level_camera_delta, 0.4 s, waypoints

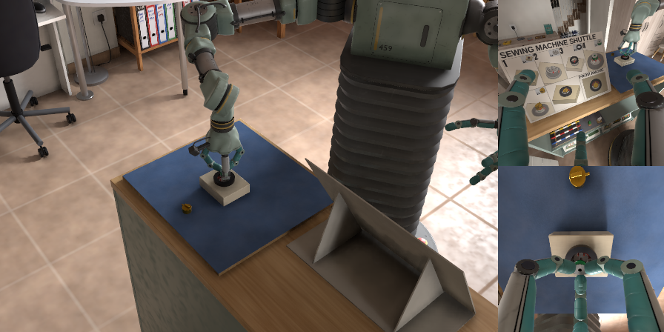R -64 1037 1190, 0 100 0, -15 0 99, 15, tips 0 -17 132, 13 7 132, -13 7 132. L 505 854 1034, -89 37 -29, -43 -41 80, 142, tips 0 82 147, 71 -41 147, -71 -41 147. Base. Camera 1114, 0 65 76, 100 0 0

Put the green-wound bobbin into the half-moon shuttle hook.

R499506501501500500486t500503498i497498498m502498499 L500500500500500500500
